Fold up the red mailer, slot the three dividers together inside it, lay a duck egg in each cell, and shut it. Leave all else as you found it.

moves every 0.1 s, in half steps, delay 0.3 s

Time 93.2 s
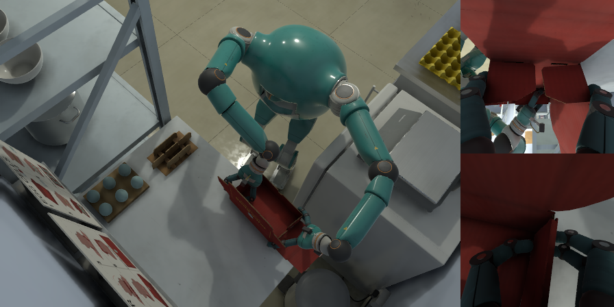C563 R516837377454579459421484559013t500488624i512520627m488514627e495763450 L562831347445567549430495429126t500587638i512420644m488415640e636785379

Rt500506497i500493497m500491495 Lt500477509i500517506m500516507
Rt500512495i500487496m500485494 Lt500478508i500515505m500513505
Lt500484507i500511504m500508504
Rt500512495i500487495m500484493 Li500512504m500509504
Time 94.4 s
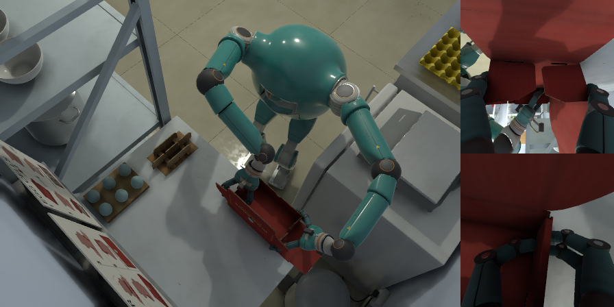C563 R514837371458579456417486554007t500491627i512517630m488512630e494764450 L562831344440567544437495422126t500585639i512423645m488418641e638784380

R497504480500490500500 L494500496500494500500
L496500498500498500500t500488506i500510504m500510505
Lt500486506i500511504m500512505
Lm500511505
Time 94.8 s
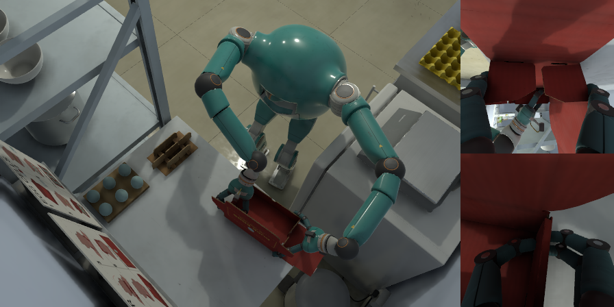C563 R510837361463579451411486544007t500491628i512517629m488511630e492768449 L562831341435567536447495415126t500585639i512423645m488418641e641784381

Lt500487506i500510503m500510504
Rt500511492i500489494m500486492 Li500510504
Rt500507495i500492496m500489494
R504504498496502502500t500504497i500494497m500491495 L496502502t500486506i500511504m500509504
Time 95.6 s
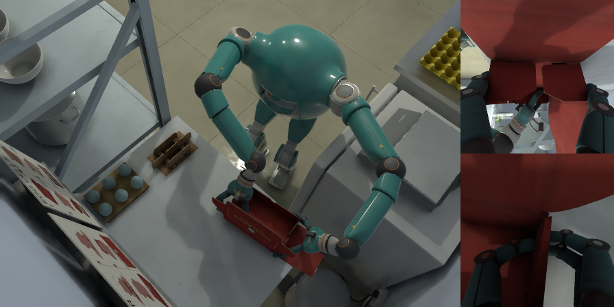C563 R510837360463577449411487545007t500490628i512516629m488511630e492768449 L562831340434567535448494414126t500583640i512424645m488421642e642784381

R508506505480516505500i500499500m500493497 Lt500499501i500502501m500500501
R508510505480516507500 Lt500501500i500501500m500499500
R508512505480516507500m500494497 Li500499500
R508514503482512507500t500504497i500499500m500496499 Lt500500499m500499500
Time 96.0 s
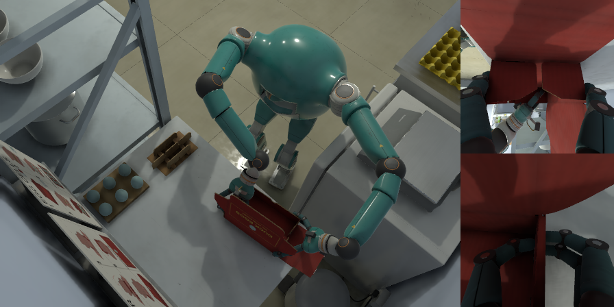C563 R509836361456570444417492555007t500489629i512515629m488511630e493767449 L562831340434567535448494415126t500582641i512424645m488420642e642784381

R508516503487506509500 Li500499500m500499499
Rt500504497 Lt500499500
R508520501 Lt500499501m500501500
Lt500495503i500505501m500505502
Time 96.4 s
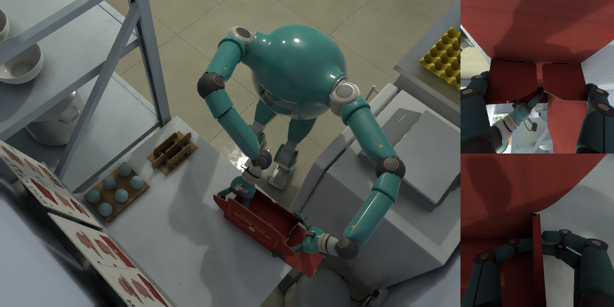C563 R509835361452566442422498563007t500488630i512514629m488511631e495767448 L562831340434567536448494415126t500585639i512422645m488417641e641784381

Lt500487507i500511504m500510505
Lt500478509i500517505m500516506
R508522501 Lt500476509i500518506m500517506
R506528500 L496502500t500473509i500524507m500520507
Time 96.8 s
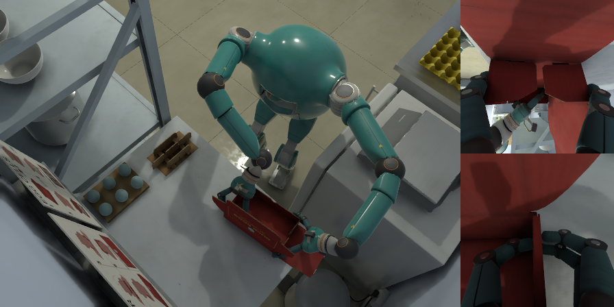C563 R509835361452566442422498562007t500488630i512514629m488511631e495767448 L562831340435567536448495415126t500586639i512423645m488418641e641784381

R506530500 Lt500473509i500525507m500518507
R506532500e525512488
R506532500 Lt500473509i500523506m500516506
Lt500476508i500520505m500513505
Lt500480508i500516505m500510505
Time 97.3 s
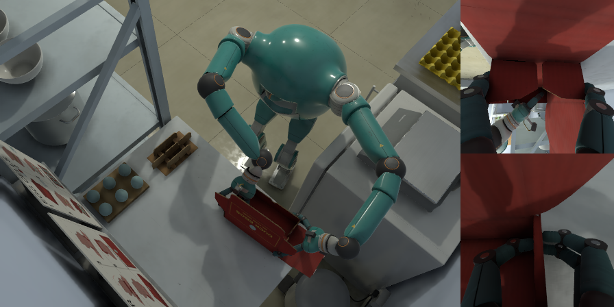C563 R510835361452566442422498563007t500489629i512514629m488511631e495767448 L562831340434567535448494414126t500581642i512427646m488425644e642784381

R506532500 Lt500484506i500513504m500507503
Lt500487506i500511504m500506503
Lt500481507i500516505m500512505
Lt500472509i500523506m500519506
Li500524506
Lt500473509i500522506m500517506
Lt500478508i500518505m500511505
Lt500482507i500515505m500507504
Lt500484506i500513504m500507503
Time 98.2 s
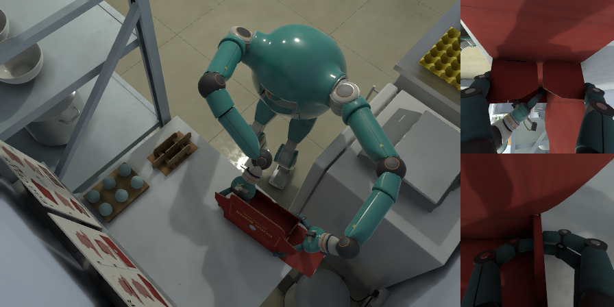C563 R510835361452566442422498563006t500489629i512514629m488511631e495767448 L562831340434567535449494414126t500582642i512427646m488423644e642784381

Rt500503498 Lt500487505i500511503m500507503
Rt500501499m500498499 Lt500495503i500505502m500504502
Rt500499500m500501500 Lt500501500i500500501m500501500
Rt500498500i500502500m500502500 Lt500501499i500498500m500499499
Rt500497500i500504500m500503500 Lt500502498i500498499m500498498
Rt500497500 Lt500502498i500498498m500496498
Ri500501500 Lt500506495i500488492m500489493
Ri500497500 Lt500513488i500477484m500476485
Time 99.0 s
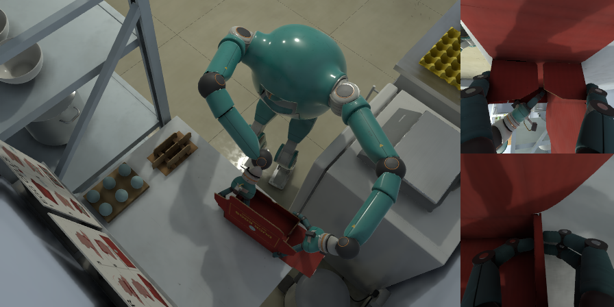C563 R510835361452566442422498562010t500487629i512515629m488513632e495767448 L562831340435567535448495415126t500586639i512423646m488421643e642784381

Lt500515486i500479485m500477484
Lt500509492i500488492m500489492
Lm500502501
L495498490498504498500i500498499
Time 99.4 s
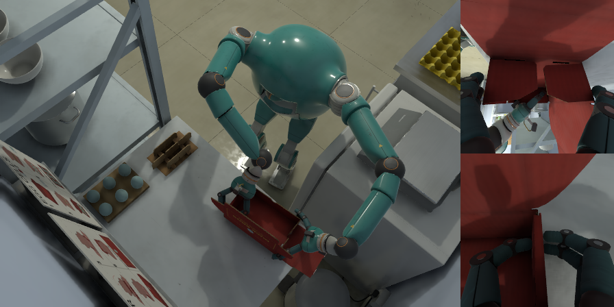C563 R510835361453566442422498562014t500485629i512516629m488515632e495767448 L561831341435567536448495415126t500596631i512408635m488403633e641784381

L489492481496506496500
Rt500501499 L498482476494506494500t500499501
L516470475493504491500
L532462474489502487500t500499501
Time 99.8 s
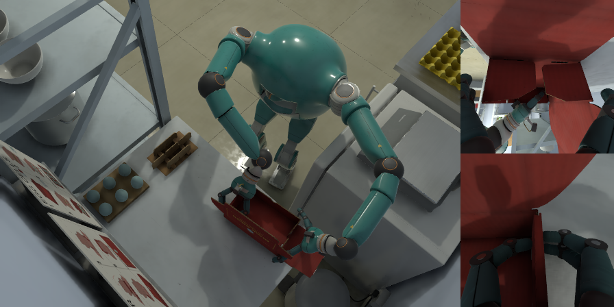C563 R510835361452566442422498562013t500484629i512514629m488515632e495767448 L561831340436568536446495416126t500601626i512401631m488400630e640784381

L538456472487500483500t500499501
R504522500 L542456477487500483500
R504514502 L541462483489500485500
R504510500 L531476490493500489500
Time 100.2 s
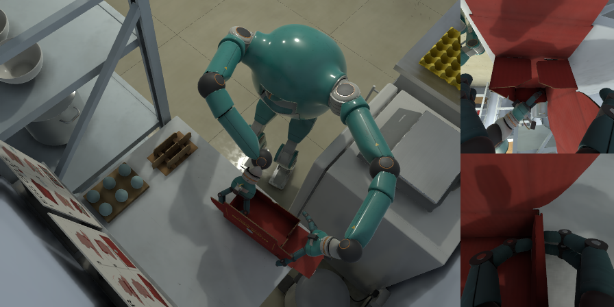C563 R510835361453566442422498562013t500485629i512514629m488515632e495767448 L565824334442575533444494417126t500600627i512401631m488401631e636781380

hold
hold
Ri500498499
hold
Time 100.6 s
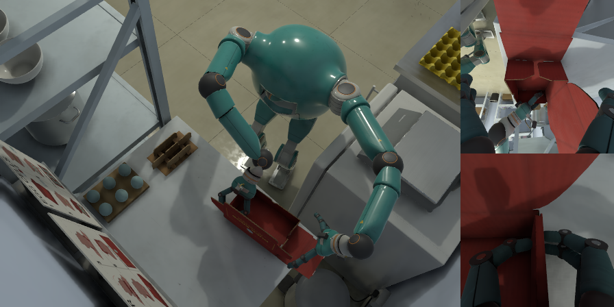C563 R510834361451565442422497563013t500485629i512515629m488515632e496766448 L572817331449582528444493417126t500600628i512401631m488401631e636776381

L500502498
Rt500502500 Lt500499501m500501501
Lt500494505i500505504m500506504
Lt500486511i500514510m500514510
Lt500480514i500521513m500521513
Ri500498498 Lt500481513i500520512m500520512
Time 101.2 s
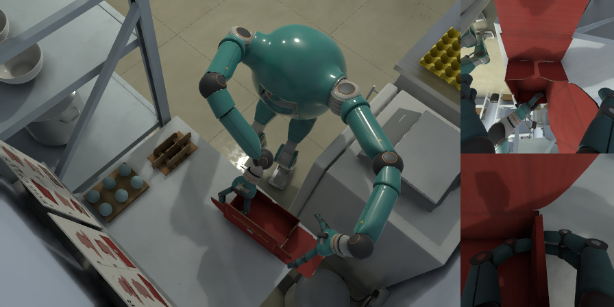C563 R510834361450564442422497563013t500485629i512515629m488515632e496766448 L572817331449582528444493418126t500599628i512401631m488401631e636776381

Rt500501499 Lt500488508m500513507
hold
hold
Ri500497499
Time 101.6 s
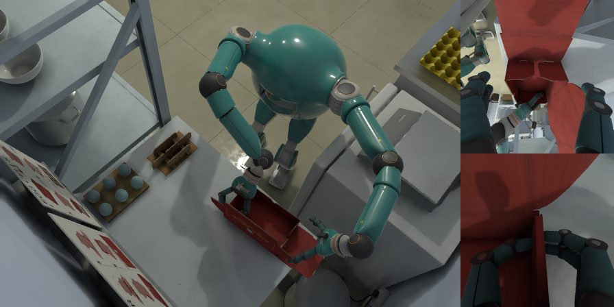C563 R510834361450564442422497563012t500485629i512514629m488515632e496766448 L572817331449582528444493418126t500579643i512422644m488422645e636776381

R504512502t500499500i500501501m500494499 L504500498t500493500i500507500m500508500
R504504500i500502502 L512500499498498502500t500488500i500512500m500513501
R502502500498500506500m500497499 L520498499492496501500i500511500m500512500
R502510500502492500500t500503499i500499500m500499498 L528498502482492501500t500491499i500511499m500511499
R500514498504490494500 L532496504474488502500t500493500i500511500m500511500
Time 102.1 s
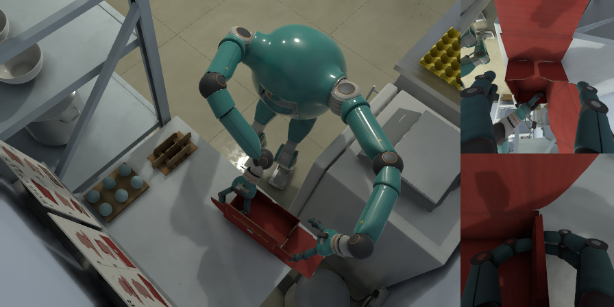C563 R510834361450564442422497563012t500485629i512514629m488514631e496766448 L573817331449582528444493418126t500573646i512428647m488428647e636776381

R500512500502494496500 L534496504472488502500t500494500i500511500m500512500
L532500502472488502500t500494500i500512500m500512500
L532504502472486502500t500493500i500511498m500512496
R498508500 L532506502472486502500t500492500i500511493m500512491
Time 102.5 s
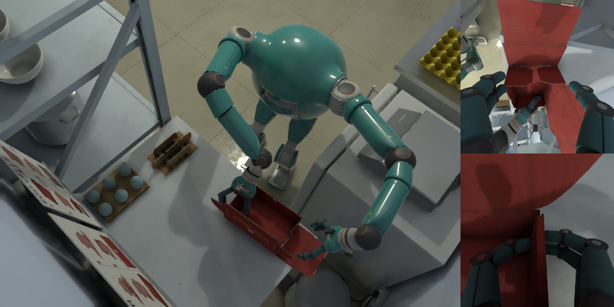C563 R510835361454567442420497560012t500485629i512515630m488514631e494766449 L578816331447584515449482416100t500560646i512443647m488444646e649774386

L532510502470486502500t500492500i500512487m500506494
L530516500470486502500t500491497i500505493m500504493
L528520500472488500500t500491493i500504493m500504493
L524522498472488500500t500491490
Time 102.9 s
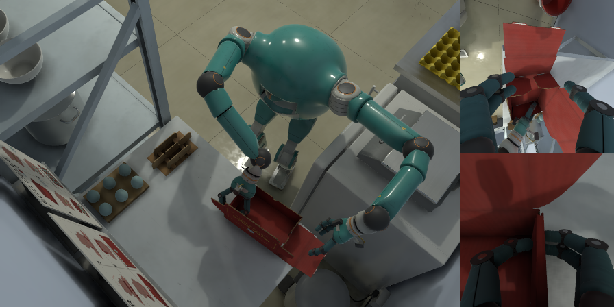C563 R510835361455567441419498559012t500486629i512515630m488514631e494766449 L585817332445583491458463417076t500552646i512458644m488460643e664773395

L522524497472486500500t500495493
L520528497472486500500t500496494
L518530497472486500500t500497495
L516530497474486498500t500499502i500501500m500501500
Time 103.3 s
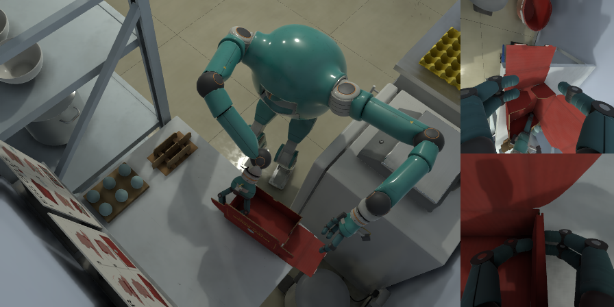C563 R510835361455567442420498559011t500486629i512515630m488514631e494766449 L591820331447578468466445424057t500540640i512466634m488466634e674774404

L516530497476488498500t500502502i500499500m500499500e515508517
L514528497480492501500t500500499i500499500
L512522497m500499500
L510516497
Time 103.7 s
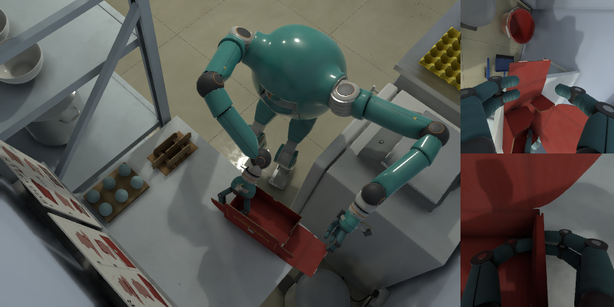C563 R510835361455567442420498559011t500486629i512515630m488514631e494766449 L596826330451569447473430434052t500536634i512466633m488467633e680775410

hold
hold
hold
R498502500t500502499i500498499m500497500 L498482500502500500500
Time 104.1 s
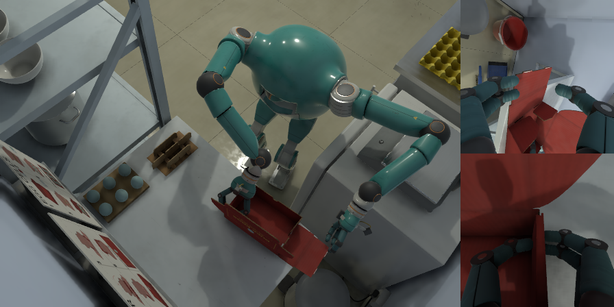C563 R510835361455567442420498559011t500486629i512515630m488514630e494766449 L598831330453564439476425439053t500536633i512466633m488466633e682776412

R498496500t500506496i500495497m500494498 L496464502508502501500
R498494500498500504500t500511493i500491495m500490495 L490460503520508501500
R498494500498502506500t500512492i500490495m500489494 L484466503532516502500
R500496498498502506500 L478468503538520503500
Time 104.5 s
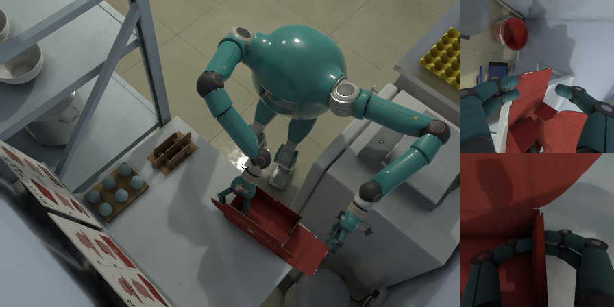C563 R510835361455568442420498559011t500486629i512515630m488513631e494766449 L598830330453564440476425439053t500536633i512466633m488466633e682776412

R500498498498504506500t500511494i500492497m500491496 L466470504546522505500
R500498500500504506500m500490496 L452474505554526504500
R498498500i500491496 L442482504558528502500
R498500500500502502500t500511494m500489495 L438494504560528502500e393494421
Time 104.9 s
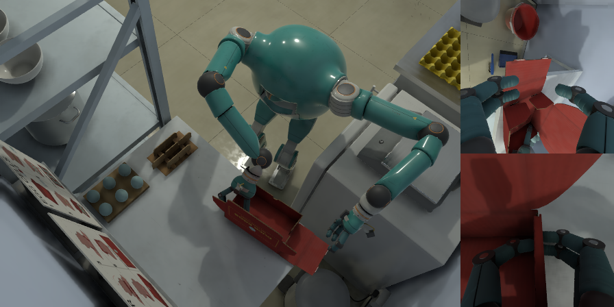C563 R510834361452566442420496560005t500489627i512512628m488511630e495766449 L595822331447574459470438427053t500536633i512466633m488466633e678775408

R498500500 L437506506558526500500
L440510504552522499500
L447516507534514498500
L460514505
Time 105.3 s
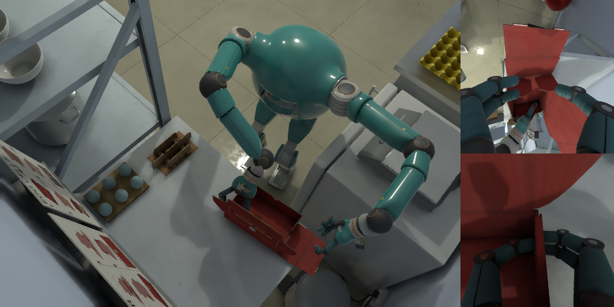C563 R510833361450565442421494562005t500489628i512512629m488510631e496766448 L584818333442581503455472415053t500536633i512466633m488466633e660774392

L478508505
hold
hold
hold
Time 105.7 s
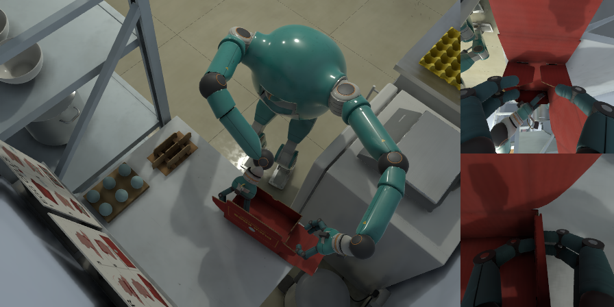C563 R510833361450565443422494562004t500490628i512512629m488511631e497766448 L572821334445578531445494417053t500536633i512466633m488466633e641777382

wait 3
R502500502i500490495m500488493
hold
R500500500
hold
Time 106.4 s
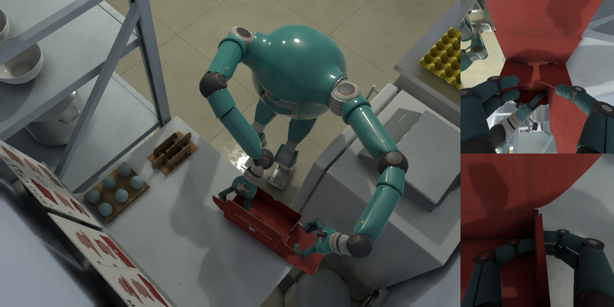C563 R510833361450565442422494562004t500490628i512512629m488511631e497766448 L571821335445578530446494416053t500536633i512466633m488466633e641777382

hold
Lt500502501i500498502m500498502
Lt500514505i500483507m500483507
Lt500541505i500458507m500458507
Lt500554496i500444497m500443497
Lt500550487i500453490m500453490
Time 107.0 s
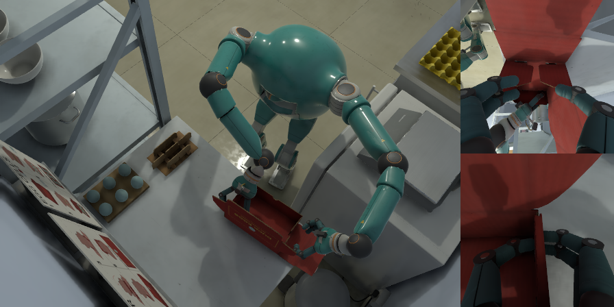C563 R510833361450565443422494562004t500490628i512512630m488510631e497766448 L571821335445578530446493416054t500536633i512465633m488465633e641777382

Li500474489
Lt500513492
Li500494496m500494496
hold
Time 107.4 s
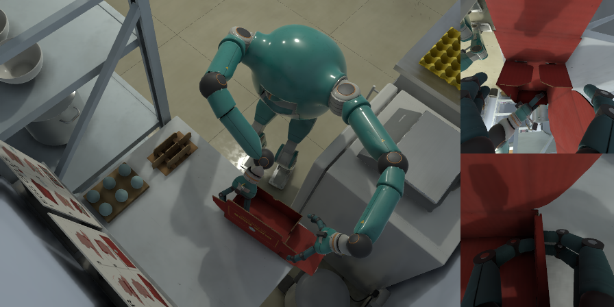C563 R510833361450565443422494562004t500490628i512512630m488510631e497766448 L571821335445578530446493416126t500589633i512410636m488410636e641777382

Rt500509495i500492496m500491495
R500500500500502502500t500507496i500494497m500492496
R500502500t500505497i500495497m500493496
R500508500t500505498i500496498m500494497
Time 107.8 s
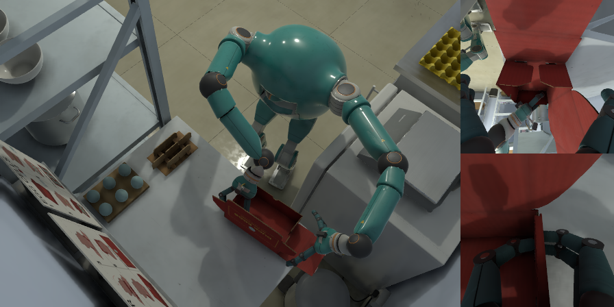C563 R510833361450565443422494562004t500490628i512512630m488510631e497766448 L571821335445578530446493416126t500602626i512398629m488398629e641777382

R500514500t500504498m500495497
R502518500i500497498
R502522502t500503498
R502524502m500496497
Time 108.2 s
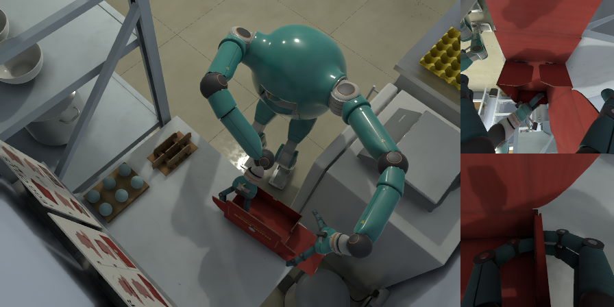C563 R510834361449564443422493563005t500489629i512512630m488510631e497766448 L571821335445578530446493416126t500602626i512397629m488397629e641777382

R502526502t500503499m500496498
Ri500498499
hold
hold
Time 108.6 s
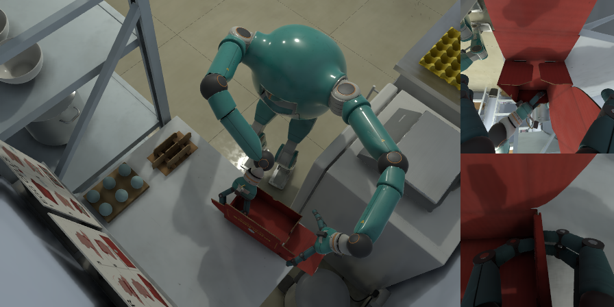C563 R510835361449566444422494563005t500489629i512512630m488511631e497767447 L571821335445578530446493416126t500602626i512397629m488397629e641777382

hold
L488510505504500504500t500492508i500510506m500510506
L473522512505498508500t500488510i500514508m500514508
L467532516507498511500t500488510i500512507m500512507
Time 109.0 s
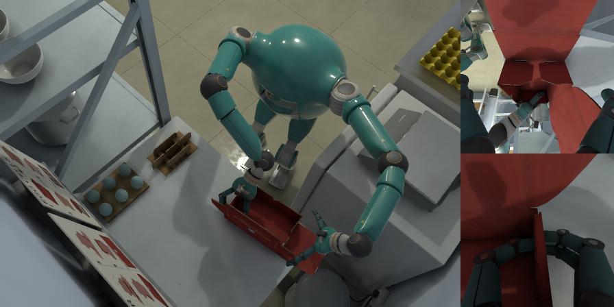C563 R510835361450566445422494563005t500489629i512512630m488511631e497767447 L571821335445578530446493416126t500602626i512397629m488397629e641777382

L467534516509500511500t500486510i500511507m500511507
L469532514509502511500t500488508i500512508m500512508
L471526510507500511500t500488508i500511508m500511508
L478520507503500508500t500490506i500511507m500498499
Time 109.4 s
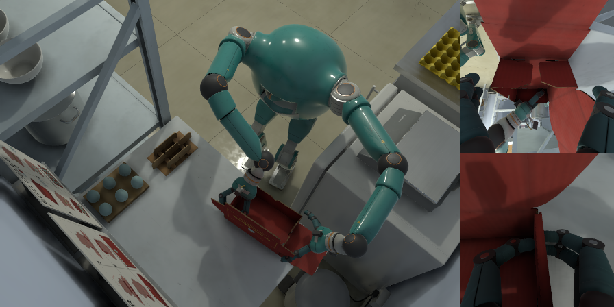C563 R510835361450566444422494563006t500489629i512512630m488511631e497767447 L567825337440574532447494415126t500592634i512410636m488409636e641779382

L484514507502502504500t500497501i500501500m500502501
L486512505t500488505i500507502m500512505
Lt500479507i500515505m500521509
R502524502 L490508501t500477508i500517506m500522509
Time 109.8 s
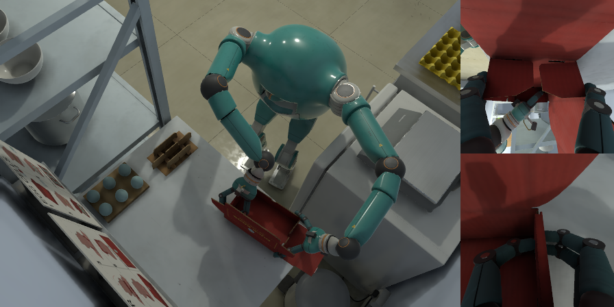C563 R510835361449566445423493563006t500490629i512513630m488512631e497768447 L562830340435567535448495415126t500583641i512419643m488414640e641783381

R502526500 L490508499t500479507i500518506m500520508
R502528500 Lt500481506m500518507
hold
R502528500 Li500518506
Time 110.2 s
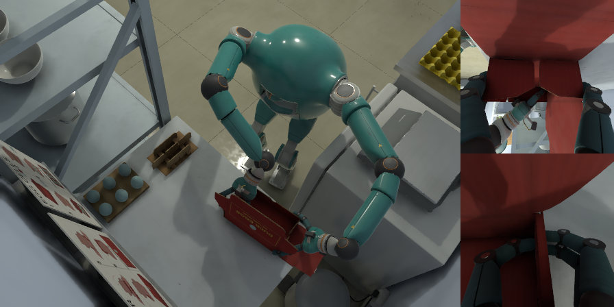C563 R510835361449566445423493563006t500490629i512513630m488512631e497768447 L562830340435567536447495415126t500576644i512422643m488419641e640783381

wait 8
Rt500501499i500498499m500497499 Lt500491503i500509504m500508504
Rt500501500i500499500m500499500 Lt500500499i500500501m500500501
Rt500498500i500501500m500501500 Lt500501499i500499499m500499499
Rt500497500i500502500m500502500 Lt500502499i500498498m500499499
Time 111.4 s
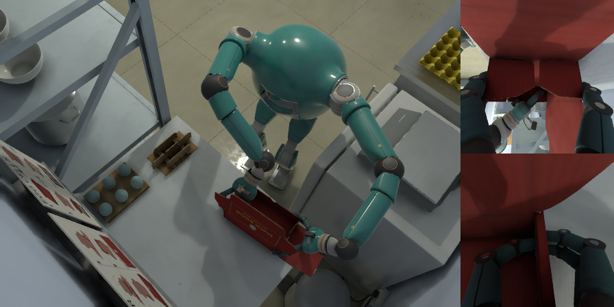C563 R510836361449566445423493564006t500490628i512514630m488512631e497768447 L562830340435567536447495415126t500576644i512422643m488420642e640783381

Rt500496500i500503499m500503499 Lt500503498i500497497m500499498
Rt500497500i500502499 Lt500511493i500491494m500492495
Lt500522484i500481489m500482489
L498502498t500519486i500485491m500480487
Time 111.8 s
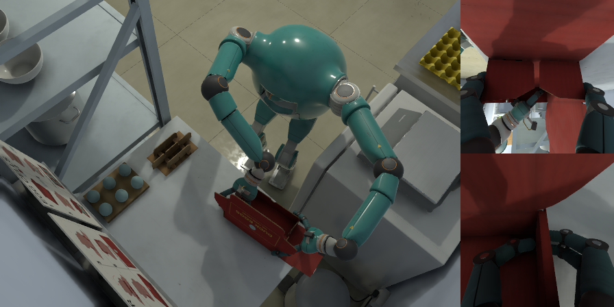C563 R510836361449567446423493563011t500488628i512517631m488516632e498768447 L561831340435567537447495415126t500579642i512419642m488415639e639783380

Ri500499500 Lt500510492
Lt500502499m500498499
R498510500 L502498496i500499499m500506504
R498506500i500498500 L505494492498500498500m500507505
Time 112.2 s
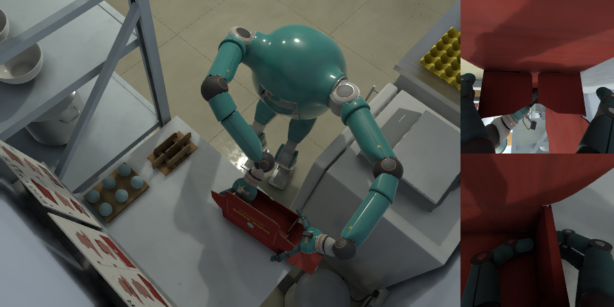C563 R510838362449566445423493563015t500486628i512519630m488517631e498769447 L560831340435567536447495415126t500599628i512403632m488397628e639784380

R498502500m500499501 L511484487496500494500
R498500500 L521474481493500489500
R498498500 L532464478491500487500
L538458478489500485500
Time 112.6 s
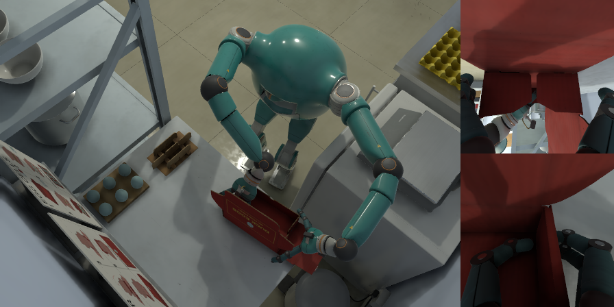C563 R510837362449566444422493563015t500486628i512519631m488517631e497768447 L561830339436568536447494416126t500599628i512402632m488401631e639783380

R500500500i500499499 L541456479489500483500
Rt500499500i500498499m500500499 L543458485489500485500e503466508
Ri500498500 L535470490493500489500
L516486497496500494500
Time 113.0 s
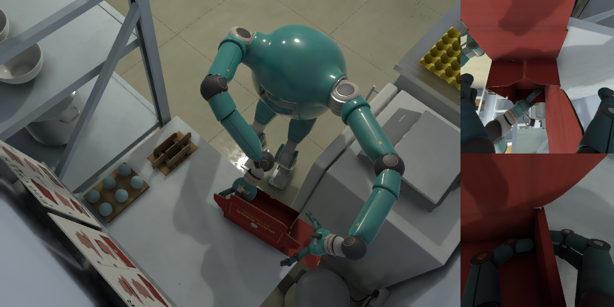C563 R510837362449565444422493563014t500486628i512518631m488516632e497768447 L568822334443577530446493416126t500599628i512402632m488402631e639779381

Rt500499500
hold
hold
Lt500499501i500500501m500501501
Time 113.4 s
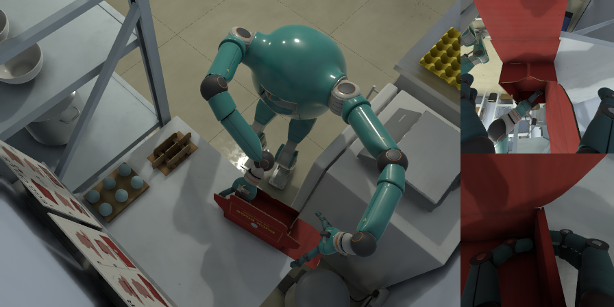C563 R510837362449564443422493563014t500485628i512516630m488517631e497768447 L574817332449582527446493416126t500599628i512402632m488402631e639774383

Lt500493506i500506505m500506505
Lt500485512i500515511m500515511
Ri500499500 Lt500480514i500521513m500521513
Lt500482512i500519511m500519511
Lt500489506i500512506m500512506
hold
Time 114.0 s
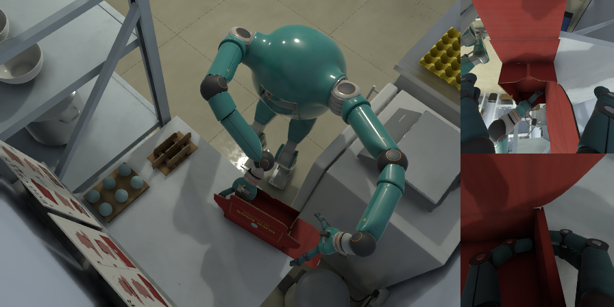C563 R510837362449564443422493563015t500484629i512516630m488516631e497768447 L574817332449582527446493416126t500593634i512407636m488407636e639774383

hold
hold
R500500500t500504501m500495500 L508500503498498500500t500492500i500509500m500509500
R500498500500496500500 L517498509494496500500t500488500i500512500m500513500
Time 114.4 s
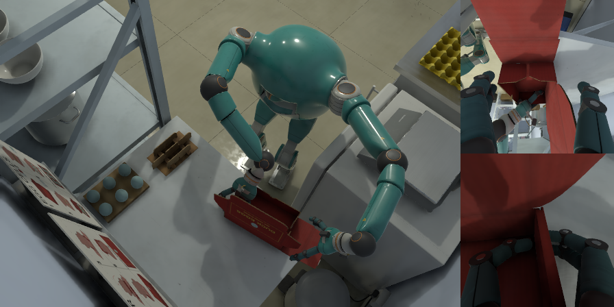C563 R510837362449564443422493563015t500484629i512516630m488516631e497768447 L574817332449582527446493416126t500575645i512425646m488426646e639774383

R500496502500482494500i500501500m500495500 L527496514486492501500t500489500i500511500m500512500
R502494502501470490500t500503500m500501499 L533496518476488500500t500491500i500511500m500511500
R500494504501478492500t500499500i500499500m500499499 L533494520472484500500t500493500i500511500m500512500
Rt500500498m500497498 L533496520470484500500t500494500i500511500m500512500
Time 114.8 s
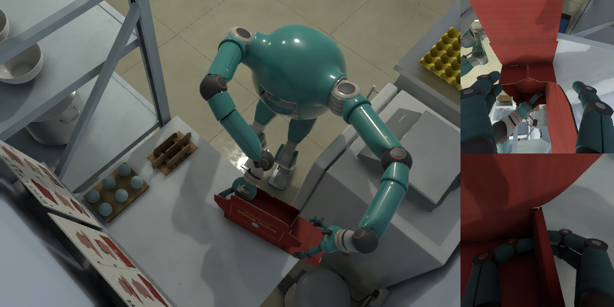C563 R510837362451565442421493560010t500487629i512515630m488514631e497768447 L576817334448582523447491415113t500566646i512436647m488436647e643773384

R502500498t500500499 L535500518470484500500t500494500i500511500m500511500
L535502518472484500500t500493500i500511497m500512495
Rm500498499 L533504516472484500500t500492499i500511492m500512490
L531510514472484498500t500492499i500512487m500506493
